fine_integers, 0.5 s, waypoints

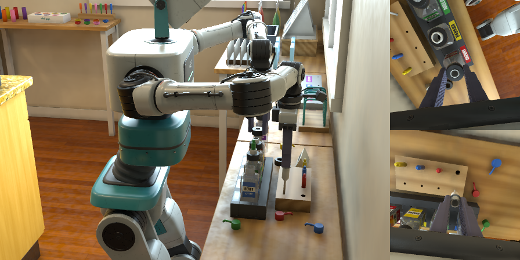R 430 -81 148, 0 0 -100, -8 -100 0, 20. L 346 113 162, 0 0 -100, -94 35 0, 36. Base. Camera 350 -1473 815, -12 92 -38, 99 12 -2
42971,-8114,14785,31377,-1262,55,2020,34618,11293,16214,17872,-25828,-25,3611,0,0,0

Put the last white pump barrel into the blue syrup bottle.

42921,-8133,14767,31424,-1256,-54,1233,34650,11277,15327,10338,-29677,-31,2823,3,-5,-1
